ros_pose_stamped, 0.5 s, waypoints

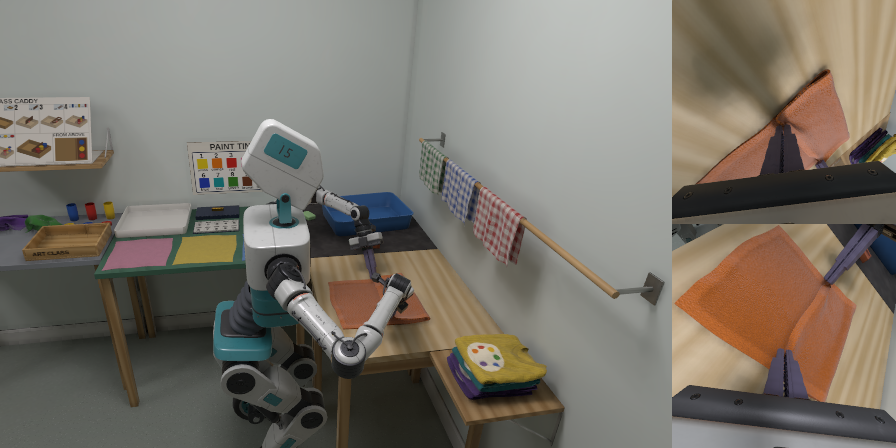R 425 -152 31, 13 55 -83, 84 39 39, 3. L 427 94 32, 13 -55 -83, 83 -39 39, 2. Base. Camera -33 -1416 1024, 18 88 -44, 98 -18 2
right_pose: {position: {x: 0.4253, y: -0.1516, z: 0.0306}, orientation: {x: -0.475, y: -0.829, z: -0.283, w: 0.084}}
right_gripper: {position: 0.0031}
left_pose: {position: {x: 0.4270, y: 0.0944, z: 0.0315}, orientation: {x: 0.830, y: 0.474, z: -0.085, w: 0.283}}
left_gripper: {position: 0.0024}
base: {forward: 0.0000, left: 0.0000, turn_left: 0.000}

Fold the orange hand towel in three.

right_pose: {position: {x: 0.4216, y: -0.1547, z: 0.0307}, orientation: {x: -0.475, y: -0.829, z: -0.283, w: 0.084}}
right_gripper: {position: 0.0181}
left_pose: {position: {x: 0.4232, y: 0.0976, z: 0.0316}, orientation: {x: 0.830, y: 0.474, z: -0.085, w: 0.282}}
left_gripper: {position: 0.0174}
base: {forward: 0.0001, left: 0.0000, turn_left: 0.000}
